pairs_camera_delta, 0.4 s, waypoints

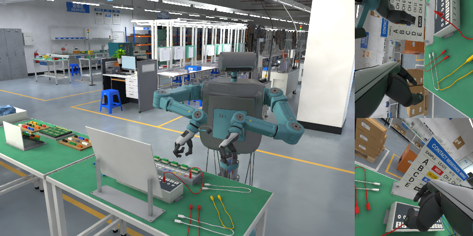R 29 198 1422, 0 96 29, -88 13 -45, 11, tips 18 28 106, 17 65 108, 6 43 74. L 257 211 1346, 24 93 -26, 90 -12 42, 14, tips 15 -26 125, 15 -68 126, 6 -44 74. Base. Camera 832, 1 -96 -28

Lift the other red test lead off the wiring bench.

R: position x=+0 y=-1 z=+1 rotation rx=-0.1 ry=+0.0 rz=+0.0 thumb thumb_x=+0 thumb_y=-1 thumb_z=+0 index index_x=+0 index_y=-1 index_z=+0 middle middle_x=+0 middle_y=+0 middle_z=+0 | L: position x=+0 y=-1 z=+1 rotation rx=-0.2 ry=-0.9 rz=+0.1 grip=-1 thumb thumb_x=+0 thumb_y=+0 thumb_z=+0 index index_x=+0 index_y=+0 index_z=+0 middle middle_x=+0 middle_y=+0 middle_z=+0 | base forward=+20 left=+52 turn_left=+0.1
